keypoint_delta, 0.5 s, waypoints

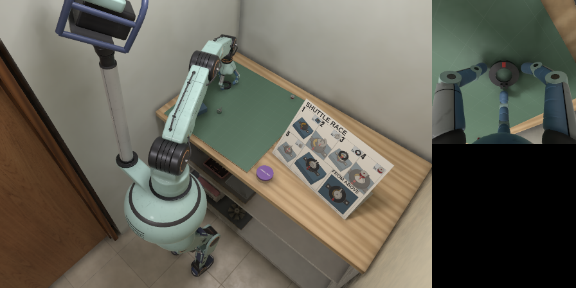R 53 1250 1307, 0 100 0, 45 0 89, 68, tips 0 -42 147, 37 21 147, -36 21 147. Base. Camera 1281, 0 81 59, 100 0 0

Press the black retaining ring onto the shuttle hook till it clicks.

R500506500498500496502500504t500500500i500500500m500500500 B500500500
